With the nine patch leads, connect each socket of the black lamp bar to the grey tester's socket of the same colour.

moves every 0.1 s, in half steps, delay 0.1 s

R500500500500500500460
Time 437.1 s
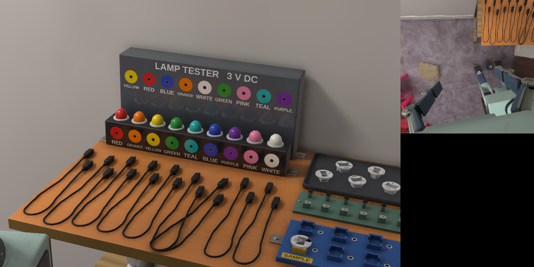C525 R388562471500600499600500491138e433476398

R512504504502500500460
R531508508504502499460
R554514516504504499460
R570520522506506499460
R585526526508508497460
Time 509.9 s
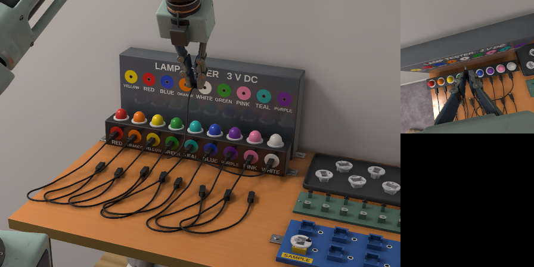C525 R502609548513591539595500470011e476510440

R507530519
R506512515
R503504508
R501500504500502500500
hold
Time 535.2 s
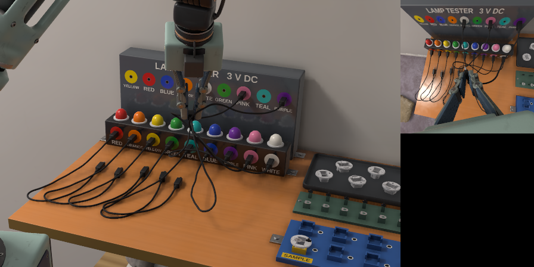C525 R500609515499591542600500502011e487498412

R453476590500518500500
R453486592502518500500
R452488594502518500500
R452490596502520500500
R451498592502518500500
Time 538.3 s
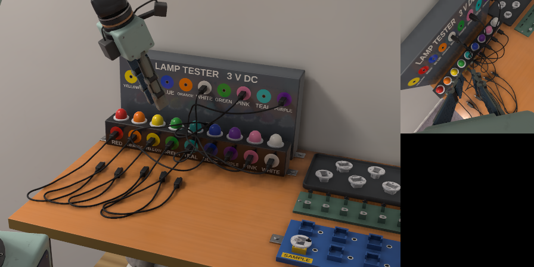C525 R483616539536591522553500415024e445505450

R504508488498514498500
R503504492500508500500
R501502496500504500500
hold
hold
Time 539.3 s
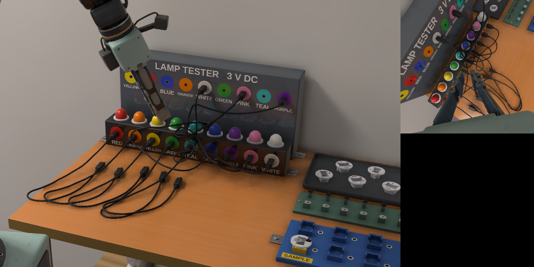C525 R485624537540591514536499407021e442512455

R510540503500516500500e503532523
R506526503500510500500e504522515
R504512501e503512507
R500504500e500502500
hold
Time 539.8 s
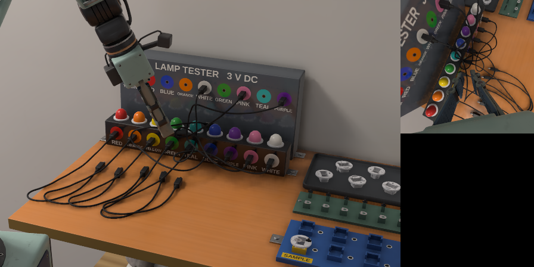C525 R487630537541591511528498404021e443517459

R500500500500500500479
hold
hold
hold
hold
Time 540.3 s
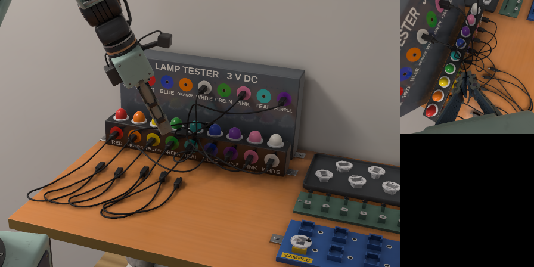C525 R487630537541591511528498404002e443517459

hold
R500498500
R498488498500496500500
R497478495500492500500
R493466493500488500500
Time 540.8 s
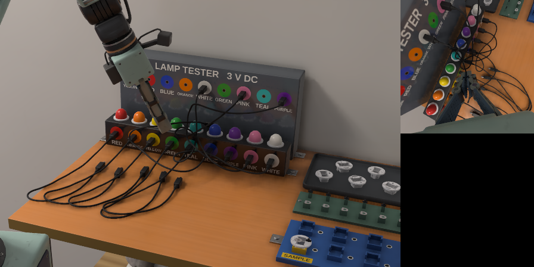C525 R487628537541591512530499405001e443516458

R493460493500484500500
R492452489500482500500
R490448484498480500500
R490446484498480500500
R490448482500480500500
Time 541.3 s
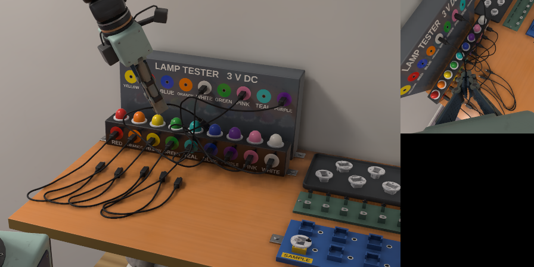C525 R484616534538591518546498411001e443506450

R489448480500478500500
R489448478500478500500
R491450477498480502500
R489452476498480502500
R491458480500482500500
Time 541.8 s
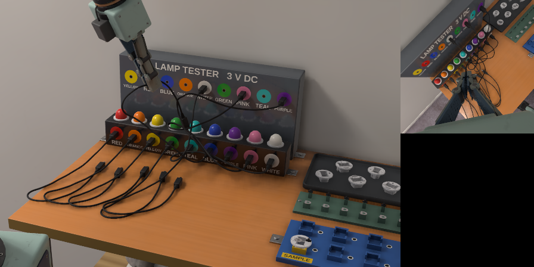C525 R481601528533591526564499423001e445492435

R492466485500486500500
R496474487498490500500
R497480492498492500500
R497490493
R498496498
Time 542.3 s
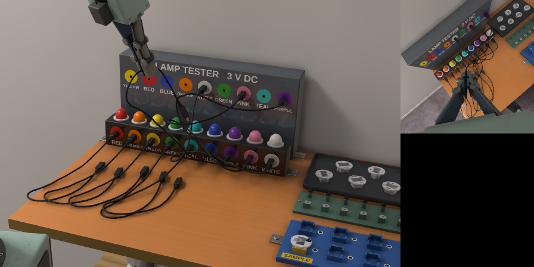C525 R480594525531591528571498430001e445488429

hold
hold
hold
hold
R500498488502492500500
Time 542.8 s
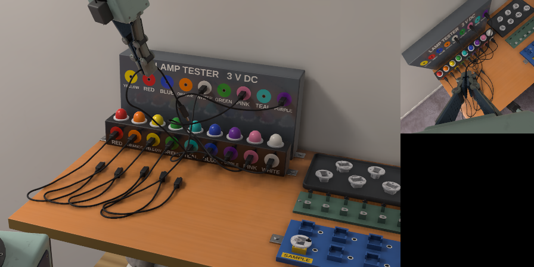C525 R480594525531591528571498430001e445488429

R500498474502482500500
R500494460500476500500
R501494454498474502500
R501496450498470502500
R501496448500468500500
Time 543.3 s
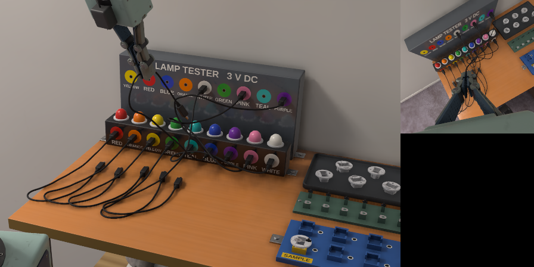C525 R479593516524591534583499444001e447484420

R501496452500472500500
R499496462498478502500
R500498472498482502500
R501498480500486500500
R500498488500492500500
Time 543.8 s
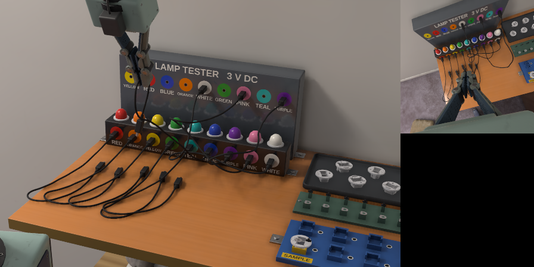C525 R479592505515591539593499464001e449480408

R499500494498496500500
hold
R500500500500500500500
hold
hold
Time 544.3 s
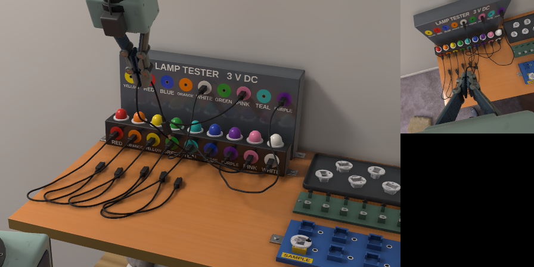C525 R479592504514591539594499467001e449479407

hold
hold
hold
hold
hold
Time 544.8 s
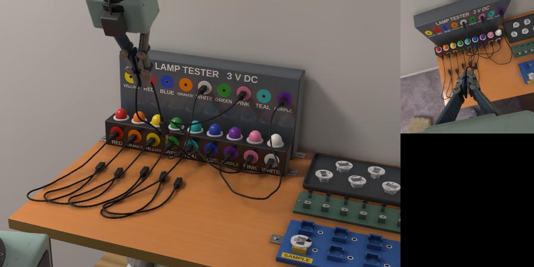C525 R479592504514591539594499467001e449479407

hold
hold
hold
hold
hold
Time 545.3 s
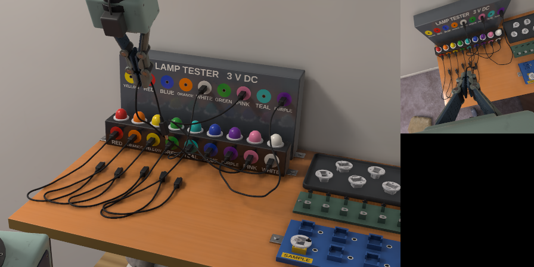C525 R479592504514591539594499467001e449479407

R513506496
R528512490
R538518485
R547522482498500500500
R553526481
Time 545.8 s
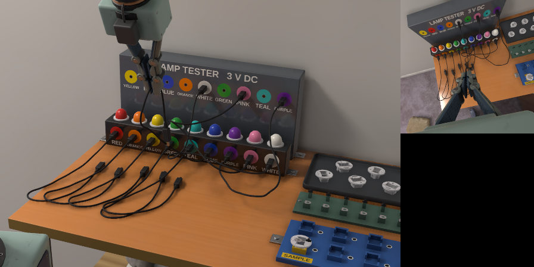C525 R485595501514591539594499467001e451480407

R559526480498500500500e540512504
R560530478498500502500
R556536478498500502500
R547544480498500500500
R537552481
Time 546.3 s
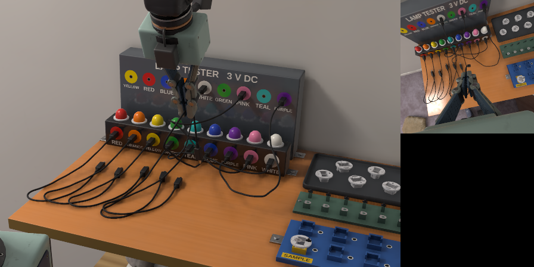C525 R500604495513592537594500467001e462483408

R525560481498500500500
R515562480498500500500
R504558470498500500500
R496552459498500500500
R493546451496500501500
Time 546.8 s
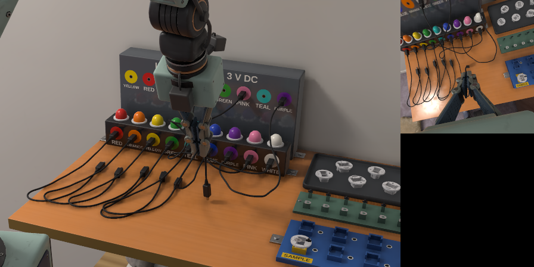C525 R505620489513593535595499467001e470488412

R489542448
R485544447
R485548449498500500500
R488550456
R488554460496500501500
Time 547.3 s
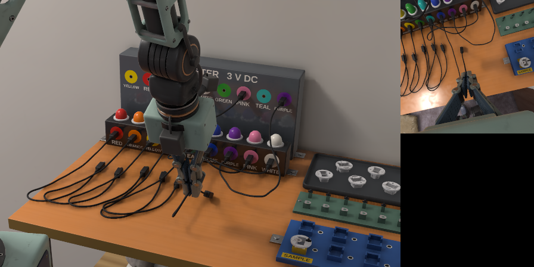C525 R501634474512594533595499468001e474491414

R491548466
R492542475
R492534483
R498524488498500500520
R499512494
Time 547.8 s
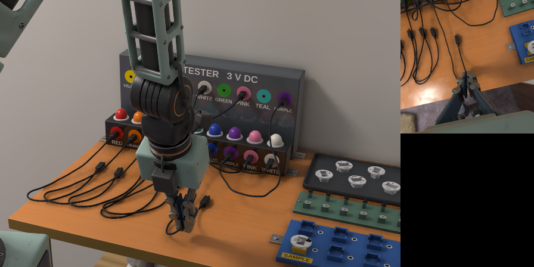C525 R499644468512594532595499467001e478495418

hold
R500500500
R500500500
hold
R500498500
R501484506502500500500
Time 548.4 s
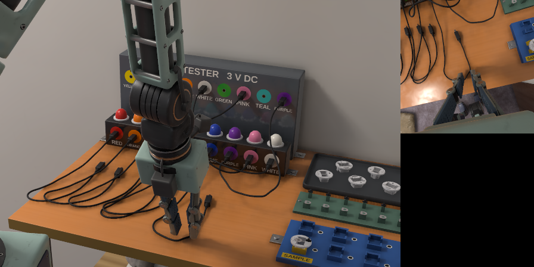C525 R499645467512594531595499468022e478496419

R504470515
R510460528504500499500
R516462545506500499500
R524478560506500499500
R527500566506500499500
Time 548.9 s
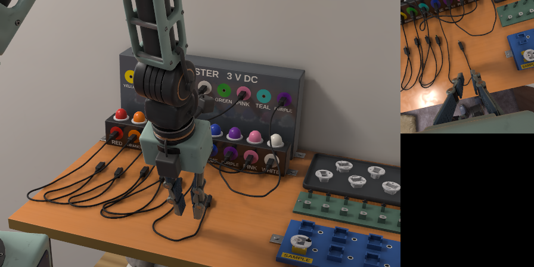C525 R501637473512593534595500467022e476492415

R523510562507500497500
R518510547507500497500
R512506532
R507506519
R503502510
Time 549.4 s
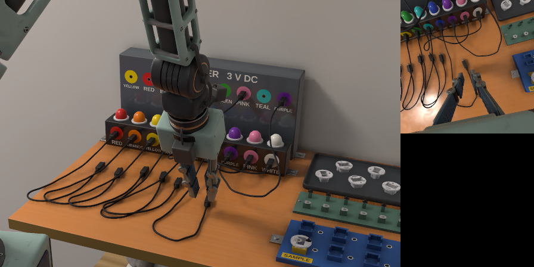C525 R507638487514591538595499468022e479498421

hold
R500500500
hold
hold
R503508510502490500500
R507516521502480500500
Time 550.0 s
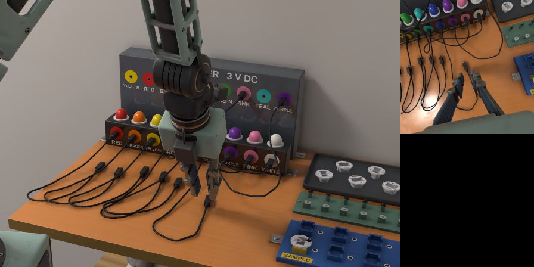C525 R507639489514591538595499468022e479498422

R510518526502476500500
R508518525502478500500
R505522519500486500500
R502528512
R499526508
